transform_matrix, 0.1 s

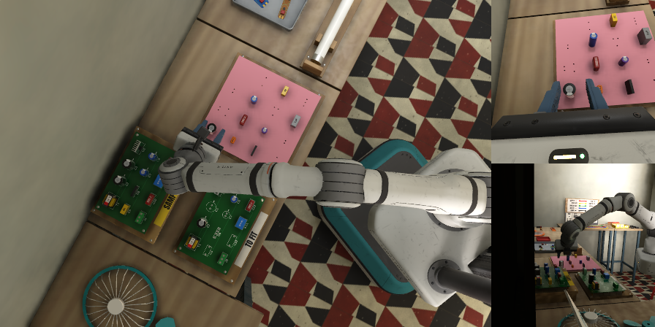R 597 395 73, 28 -62 -74, -91 -41 1, 41. Camera 373 453 1430, 7 -5 -100, -61 -79 0
matrix: 0.309 -0.910 0.276 0.597 -0.670 -0.415 -0.615 0.395 0.675 0.005 -0.738 0.073; gripper: 0.041

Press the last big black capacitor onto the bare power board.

matrix: 0.307 -0.908 0.286 0.607 -0.664 -0.420 -0.619 0.392 0.682 0.001 -0.731 0.068
